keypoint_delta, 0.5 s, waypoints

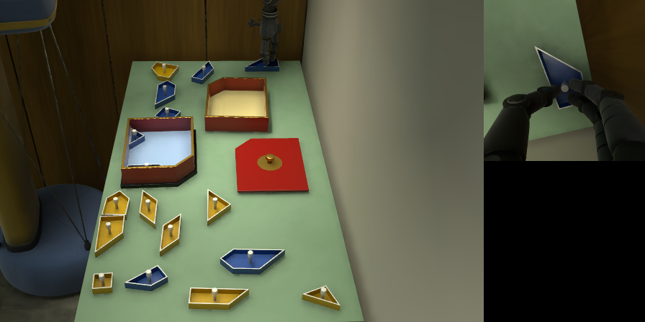R 125 1108 2059, 0 100 0, 31 0 95, 14, tips 0 -19 177, 15 17 179, -15 17 178. Base. Camera 1955, 1 62 78, 100 -2 0

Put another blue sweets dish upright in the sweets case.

R500500499504501511497501490t500506500i500494500m500495500 B500500500
